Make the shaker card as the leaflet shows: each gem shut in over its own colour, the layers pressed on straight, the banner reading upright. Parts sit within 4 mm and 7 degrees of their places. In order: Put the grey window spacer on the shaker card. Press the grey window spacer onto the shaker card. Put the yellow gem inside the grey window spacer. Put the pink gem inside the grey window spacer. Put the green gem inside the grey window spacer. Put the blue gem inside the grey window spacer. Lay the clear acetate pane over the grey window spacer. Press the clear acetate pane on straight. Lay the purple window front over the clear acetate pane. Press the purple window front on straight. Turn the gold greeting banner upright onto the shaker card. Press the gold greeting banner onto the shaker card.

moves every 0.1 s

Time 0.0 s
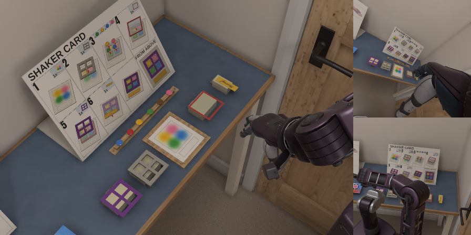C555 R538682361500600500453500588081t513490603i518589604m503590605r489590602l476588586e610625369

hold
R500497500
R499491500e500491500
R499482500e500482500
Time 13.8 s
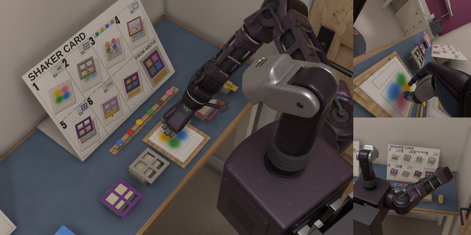C555 R497777433474595518440498420007t513523605i514549606m506537563r492534555l482533550e559682451

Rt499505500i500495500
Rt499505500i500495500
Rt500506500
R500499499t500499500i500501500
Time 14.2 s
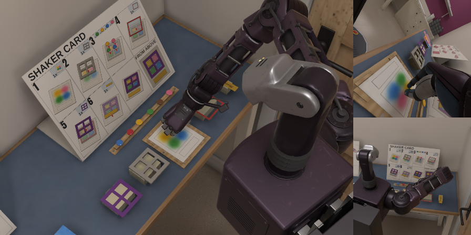C555 R497777433474595518440498420000t512530605i514543606m506537563r492534555l482533550e559682451

R500494499t500485500i499520500
R500488499t500473500i499532500
R500480499t500465499i499540498e505486500
R500476499t500473498i500529497e509482500
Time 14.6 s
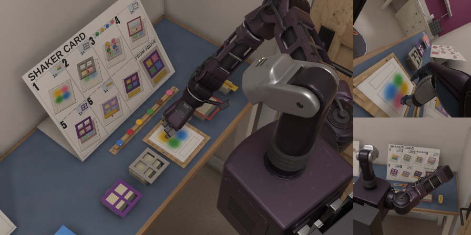C555 R497773433474595518440498420037t512505606i513574607m506537563r492534555l482533550e560678451

R499477499e506484499
R499483499e504487499
R499491499i500503499e504494500
R500496499e501498500
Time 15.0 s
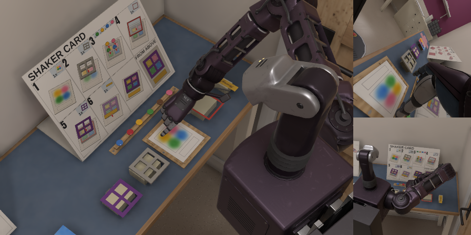C555 R497765433474595518440498420058t512490603i513586605m506537563r492534555l482533550e563673451

hold
hold
hold
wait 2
R497500497500500501500
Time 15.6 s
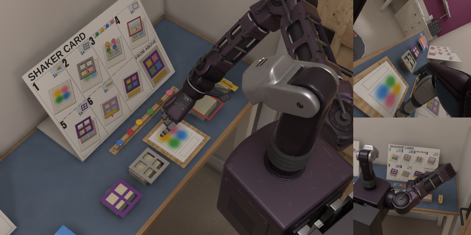C555 R497765433473595518440498420060t512490603i513588604m506537563r492534555l482533550e562673451

R490500493501500503500
R480500487501501507500
R472499482502502510500
R466498479502503511500
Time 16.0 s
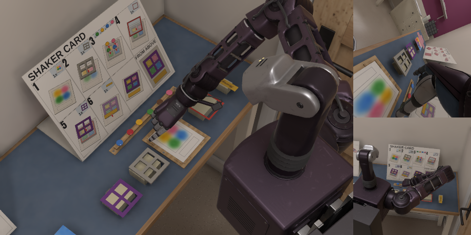C555 R488765428464591520439493421060t512490603i513588604m506537563r492534555l482533550e562678451

R464497476503504511500
R464497474503506510500
R469496475503507508500e503547497
R476496477503507504500e508557494
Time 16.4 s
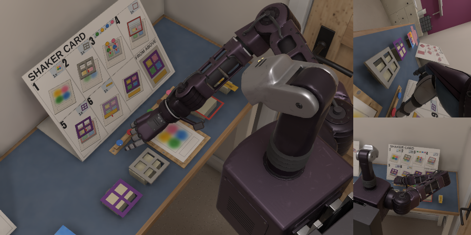C555 R474764418456586526433488426060t512490603i513588604m506537563r492534555l482533550e558691451

R486499480502506499500e510557491
R494499481501504495500e508550488
R502500483500501493500e509545486
R508501484498498491500e511541485
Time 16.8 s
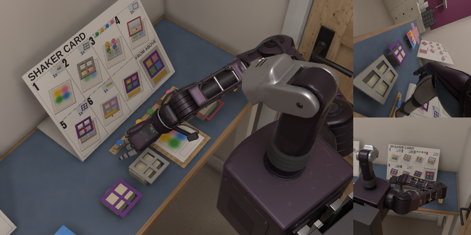C555 R472764411464589529430494429060t512490603i513588604m506537563r492534555l482533550e561711446

R513502485497495491500e511538484
R515501486496493492500e511532484
R515500489496493493500e510526486
R513500491497494494500e508519488
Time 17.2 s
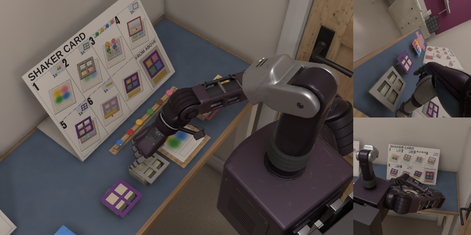C555 R479764406472594521436498423060t512490603i513588604m506537563r492534555l482533550e566725440

R510500493498495496500e506513492
R506499496499497498500e504507495
hold
hold
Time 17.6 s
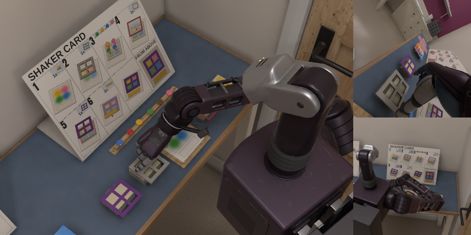C555 R481764405474595518439498421060t512490603i513588604m506537563r492534555l482533550e568728438

R499500499500500500500
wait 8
R499507499
R498514499
R498520499
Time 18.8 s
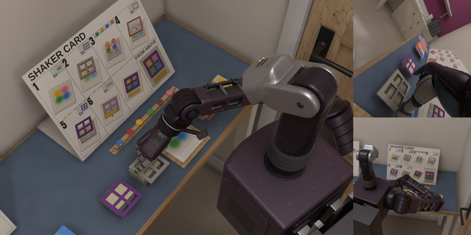C555 R481767405474595518439498421060t512490603i513588604m506537563r492534555l482533550e568729437

R498522498
R499519498
R499514498
R499509498
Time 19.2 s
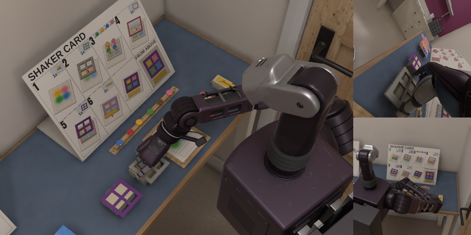C555 R481774405474595518439498421060t512490603i513588604m506537563r492534555l482533550e568732435

R498506497
R497503496
R497501496
R498500497
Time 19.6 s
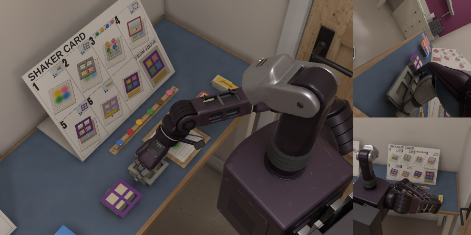C555 R480776404474595518439498421060t512490603i513588604m506537563r492534555l482533550e567733434

R499500498
hold
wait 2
Rt500504501i500497501
Rt500509501i500495501
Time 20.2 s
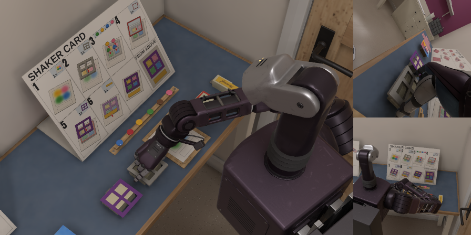C555 R480776404474595518439498421057t512492604i513586605m506537563r492534555l482533550e567733434

Ri500495501
Rt500503501i500498501
Rt500507502i500494501m500500498r500500499l500500499
Rt500511503i500492502m500500497r500500497l500500498
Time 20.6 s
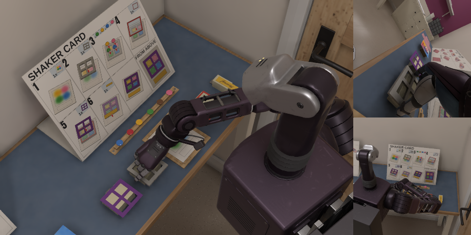C555 R480776404473595518439498421054t512494604i513584605m506537562r492534555l482533550e567733434

hold
Rt501511502i500491502m500500497l501500498
Rt501510501r500500498l501501498
R499499499i500491502m500500497r500500498
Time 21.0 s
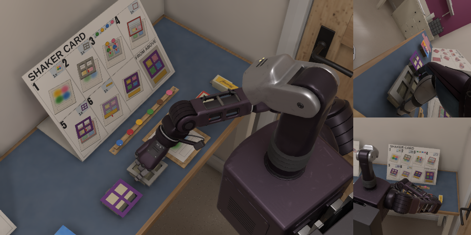C555 R480776404474595518439498421053t512495604i513584605m506537558r492534552l483533547e567733434

R499497499
R499494499m500500497r500500498l500500498
R500493499
R500495499
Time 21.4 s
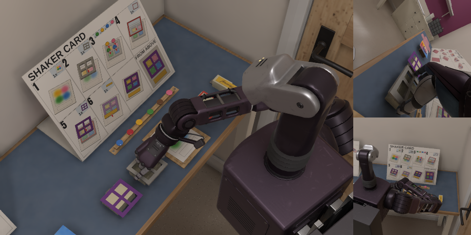C555 R480774404473595518439498421053t513495604i513584605m506537555r492534550l482534545e567733434

Rm500501498r500501498l500501499
hold
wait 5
R499500499t499509502r499501499l500500499
hold
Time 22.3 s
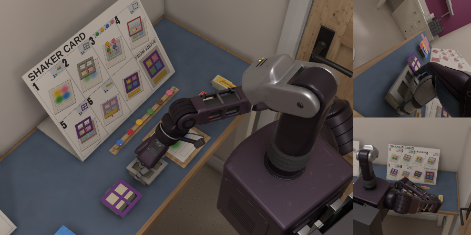C555 R479774404473595518439498421054t512495604i513584605m506538553r491536548l482535544e567733434

hold
hold
R501494503
R504490508
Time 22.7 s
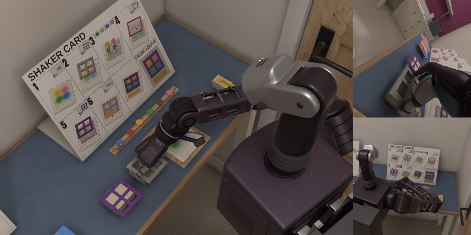C555 R480772405473595518439498421054t512495605i513584605m506538553r491536547l482535543e567732435

R511493518500499500500
R517499528
R520502534
R521503535
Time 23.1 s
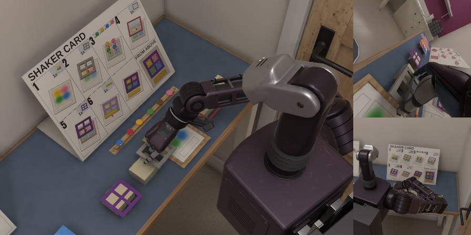C555 R487772416473595518440498420054t512495605i513584605m506538553r491536547l482535543e574728438

R521503535
R521503534
R519507531
R515511525
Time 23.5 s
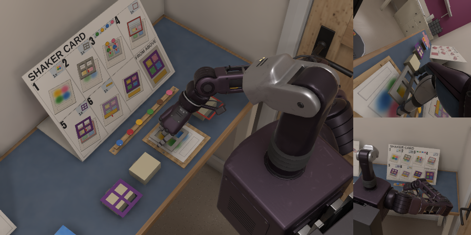C555 R495774430473595518440498420054t512495605i513584605m506538553r491536547l482535543e583723440

R509515515
R504515506
R501510501
hold
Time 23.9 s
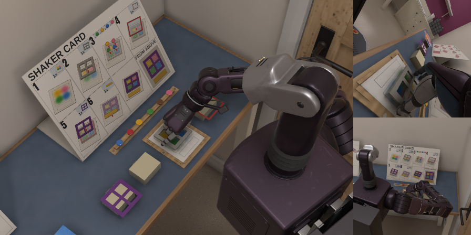C555 R497779433473595518439498420054t512495605i513584605m506538553r491536547l482535543e585725439

hold
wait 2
R499502498
R499504498
R499505498
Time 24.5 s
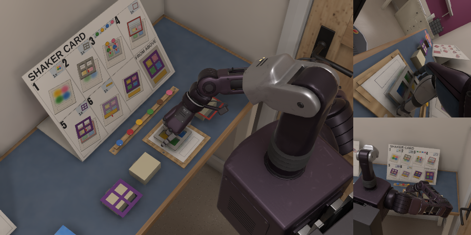C555 R496780433473595518439498420054t512495605i513584605m506538553r491536547l482535543e584725439

R499504499
hold
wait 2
Rt500505501i500495501
Rt501500500i500499500
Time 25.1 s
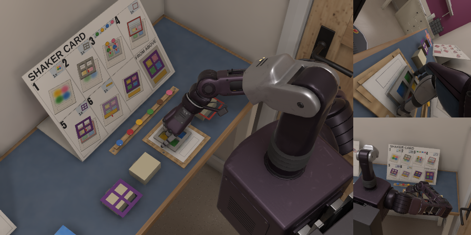C555 R496781433473595518439498420054t512495605i513584605m506538553r491536547l482535543e584725439

Rt500498499i500502499
Rt500496499i500503499
hold
Rm500500501r500499501l500500501
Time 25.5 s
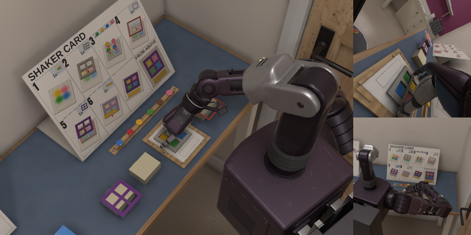C555 R496781433473595518439498420060t512490603i513588604m506538553r491536547l482535543e584725439

Ri500501500m500499504r500499504l500499503
Ri500501500m500500505r500499503l500499502
Rm500500505r501498503l501499504
Rm500500505r501498503
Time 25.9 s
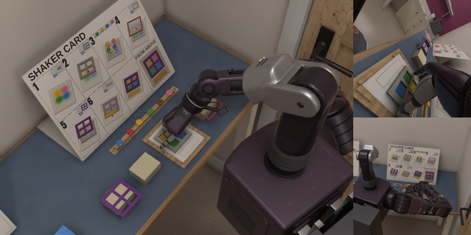C555 R496781433473595518439498420061t512490603i513589604m506537559r492534551l482533547e584725439

R500498499499500499500l501499503
R500494499499500498500r500500502
R499492500498500497500m500500501l500500502
R499494500497500495500t501500500
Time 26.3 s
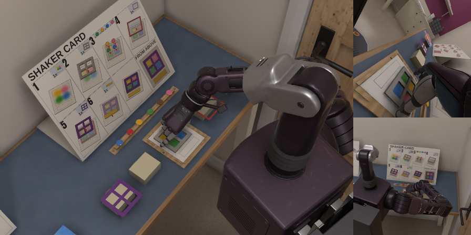C555 R496779433476596516439498420060t512490603i513589604m506537562r492533554l482533550e583725440

R499496500497499494500r500501501
R499497500497499494500
R499498500498500496500t500499500
R499499499499500498500r500500501
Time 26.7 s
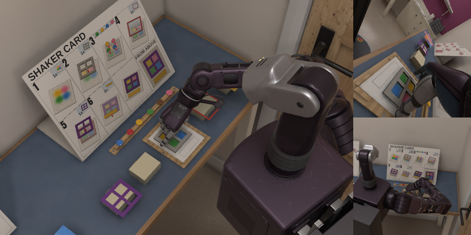C555 R496778434483598512440500420061t513489603i513589604m506537562r492534555l482533550e580724441

hold
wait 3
Rt500512501i500489501
hold
Rt500507501i500494501
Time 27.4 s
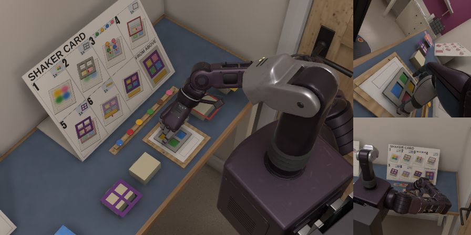C555 R496778433483598512440500420047t513498604i513579605m506537562r492534555l482533550e580723441

Rt500505500i500495500
Rt500506501i500493501
Rt501521499i501479499m500500498r499500498l500500498
Rt500505500i500495500m500499500r499500500l500500499
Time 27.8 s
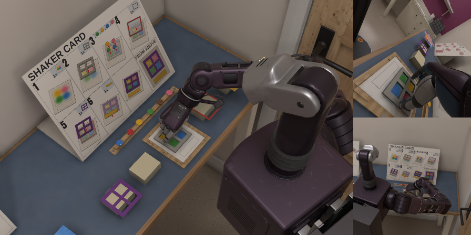C555 R496778433483598512440500420032t513508605i513569606m506537562r492534555l482533550e580723441

Rt501519497i502483497m500500499r500500498l500500498
Rt500490500i500511500m500500501r500500501l500500501
hold
Ri499514500
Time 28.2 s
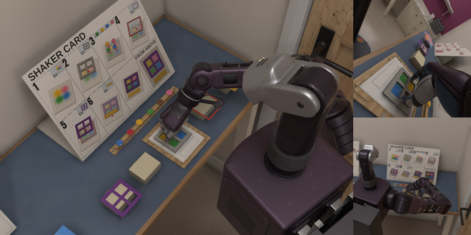C555 R496778433483598512440500420032t513509605i513570606m506537562r492533555l482533550e580723441

hold
hold
hold
R500501499
R500505498
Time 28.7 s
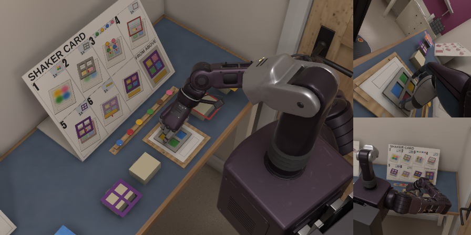C555 R496778433483598512440500420040t513504605i513575605m506537562r492533555l482533550e580724441

R499507498
R499507499501501499500
R500505499
Rt500501500
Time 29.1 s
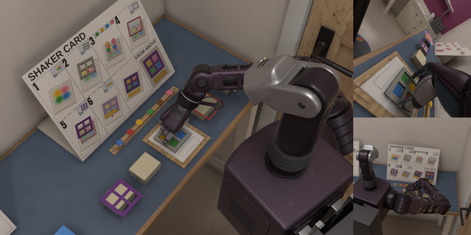C555 R496780433483598513439500420040t513503605i512575605m506537562r492533555l482533550e579724440

R500502500
R500496500t500501500
R499493500i501499501
R499494499500500500500
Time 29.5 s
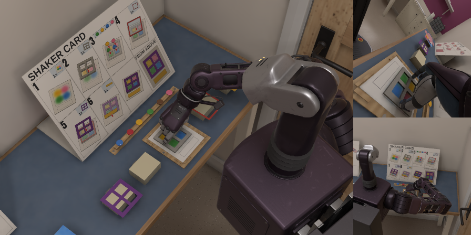C555 R496778433484598513439501420039t513504605i513575605m506537562r492533555l482533550e580724441

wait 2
R500500499
Rt500499500i500501500
Rt500496500i500505500
Rt500491500i500510499
